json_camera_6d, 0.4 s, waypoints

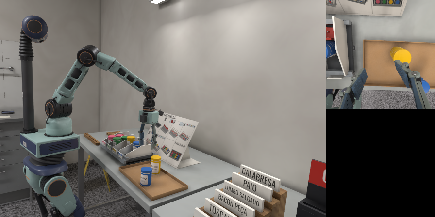R -87 193 1204, -6 99 15, 79 13 -60, 74. Base. Camera 1382, 5 -99 -14
{"arm": {"position": [-0.087, 0.193, 1.204], "rotation": [0.608, -0.081, 0.789, 0.792, 0.134, -0.596], "gripper": 0.074}, "base": [0.000, 0.000, 0.000]}

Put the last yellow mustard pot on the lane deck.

{"arm": {"position": [-0.045, 0.207, 1.154], "rotation": [0.563, -0.088, 0.822, 0.825, 0.119, -0.552], "gripper": 0.074}, "base": [0.000, 0.000, 0.000]}
